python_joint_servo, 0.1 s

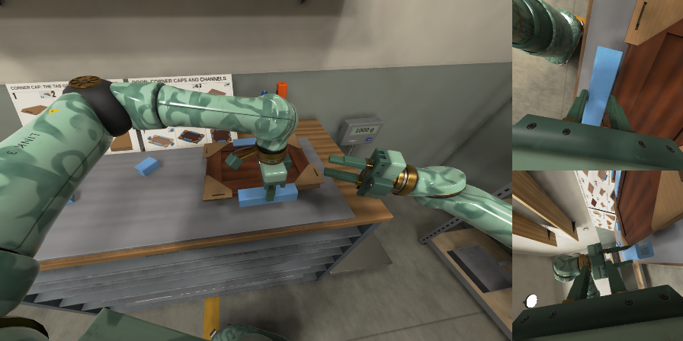R joints 63 57 -66 106 -30 46 -13, 479 -97 217, 9 100 0, -1 0 -100, 30. L joints 105 21 -97 102 127 -102 43, 446 45 130, 0 0 -100, 94 35 0, 36. Torso joints 306. Base. Head 12 45. Camera 159 16 494, 69 15 -71, 21 -98 0
right.servo_j([1.106, 0.996, -1.157, 1.851, -0.522, 0.798, -0.234])
right.gripper.move(0.030)
left.servo_j([1.829, 0.359, -1.689, 1.786, 2.208, -1.773, 0.757])
left.gripper.move(0.036)
torso.move(0.306)
base.move(0.000, 0.000, 0.000)
head.move(0.209, 0.787)

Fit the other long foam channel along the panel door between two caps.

left.servo_j([1.781, 0.363, -1.698, 1.768, 2.149, -1.751, 0.730])
left.gripper.move(0.035)
head.move(0.207, 0.787)
